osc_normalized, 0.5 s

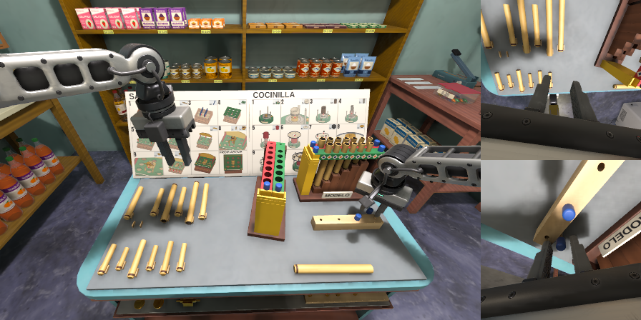R 506 -384 58, 13 -16 -98, 65 76 -4, 29. L 500 144 250, -2 -12 -99, -17 -98 12, 32. Base. Head 0 39. Camera 126 0 551, 78 0 -63, 0 -100 0

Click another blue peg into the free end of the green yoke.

[0.000, -0.001, 0.026, 0.000, 0.000, 0.000, 1.00, 0.000, 0.000, 0.000, 0.000, 0.000, 0.000, 0.42, 0.000, 0.000, 0.000, 0.000, 0.000]
